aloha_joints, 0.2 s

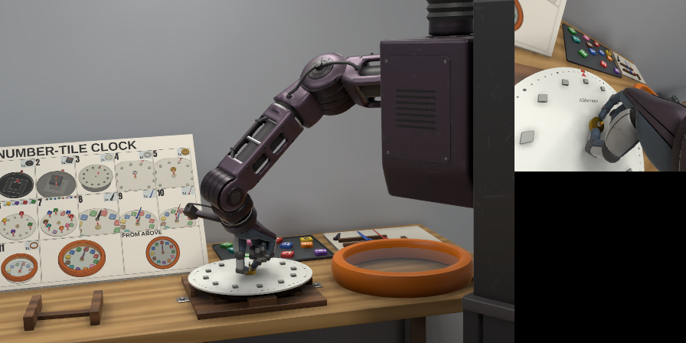R joints 92 -8 -135 73 89 -81 155, 499 -4 820, 0 0 -100, 30 -95 0, 10, tips 16 23 90, 16 54 92, 6 38 52, -8 35 47, -18 35 43. Torso joints 665. Base. Camera -662 994 1276, 74 -65 -17, -67 -74 -4
[1.605, -0.141, -2.356, 1.277, 1.546, -1.408, 2.704, 0.12, 0.016, 0.023, 0.090, 0.016, 0.054, 0.092, 0.006, 0.038, 0.052, -0.008, 0.035, 0.047, -0.018, 0.035, 0.043, 0.665, 0.000, 0.000, 0.000]

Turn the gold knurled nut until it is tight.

[1.606, -0.021, -2.305, 1.515, 1.193, -1.338, 2.540, 0.21, 0.015, 0.019, 0.091, 0.016, 0.059, 0.092, 0.006, 0.038, 0.052, -0.008, 0.035, 0.047, -0.018, 0.034, 0.043, 0.666, 0.000, 0.000, 0.000]
